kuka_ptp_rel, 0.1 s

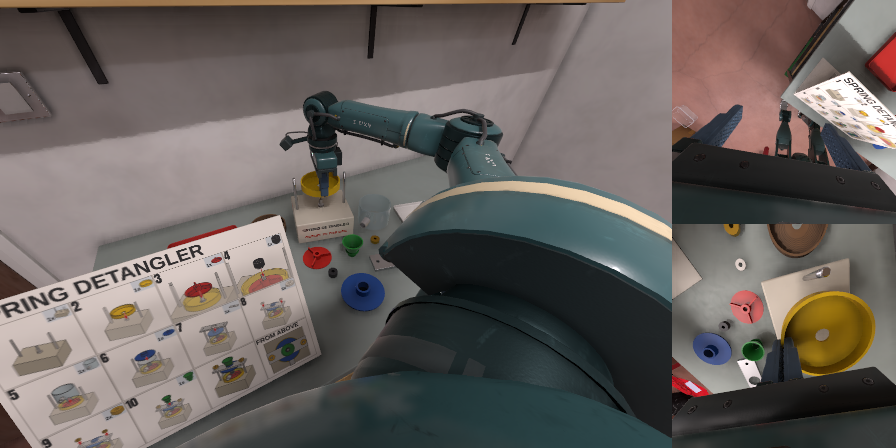R joints 75 71 -73 81 -95 92 -43, 465 -490 166, 0 0 -100, 79 -61 0, 3. L joints 132 41 -113 89 -60 98 -137, 464 230 390, 0 0 -100, 0 -100 0, 110. Torso joints 455. Base. Head -51 41. Camera 82 -66 550, 47 -58 -66, -78 -63 0

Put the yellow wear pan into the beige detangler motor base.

R: PTP_REL {A1 -0.65, A2 -0.14, A3 -0.22, A4 -0.23, A5 -0.11, A6 -0.87, A7 -0.07}
R: GRIP(0.4)
